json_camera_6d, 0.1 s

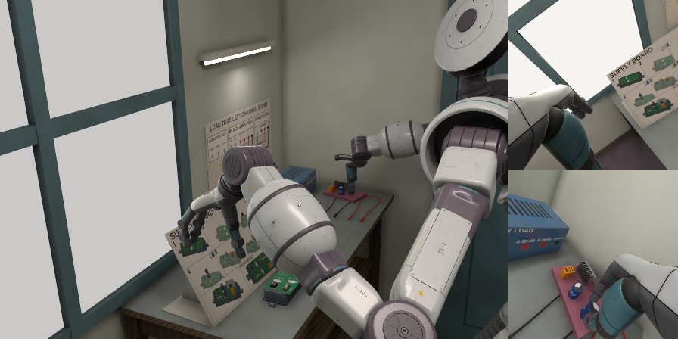R 435 75 2351, 5 92 39, 6 -39 92, 7, tips 21 38 153, 25 77 155, 9 54 87. L -93 178 1245, 3 95 32, 85 14 -51, 119, tips 21 14 152, 30 -130 154, 6 -130 154. Base. Camera 905, -3 -95 -32
{"right": {"position": [0.435, 0.075, 2.351], "rotation": [-0.997, 0.017, 0.075, 0.062, -0.390, 0.919], "gripper": 0.007, "thumb": [0.021, 0.038, 0.153], "index": [0.025, 0.077, 0.155], "middle": [0.009, 0.054, 0.087]}, "left": {"position": [-0.093, 0.178, 1.245], "rotation": [0.529, -0.288, 0.798, 0.848, 0.142, -0.511], "gripper": 0.119, "thumb": [0.021, 0.014, 0.152], "index": [0.030, -0.130, 0.154], "middle": [0.006, -0.130, 0.154]}, "base": [0.000, 0.000, 0.000]}

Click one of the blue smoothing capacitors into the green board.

{"right": {"position": [0.425, 0.041, 2.322], "rotation": [-0.998, 0.026, 0.050, 0.036, -0.389, 0.920], "gripper": 0.000, "thumb": [0.024, 0.061, 0.145], "index": [0.028, 0.054, 0.147], "middle": [0.009, 0.054, 0.083]}, "left": {"position": [-0.093, 0.178, 1.244], "rotation": [0.529, -0.288, 0.798, 0.848, 0.142, -0.510], "gripper": 0.119, "thumb": [0.021, 0.013, 0.152], "index": [0.030, -0.130, 0.154], "middle": [0.006, -0.130, 0.154]}, "base": [0.000, 0.000, 0.000]}
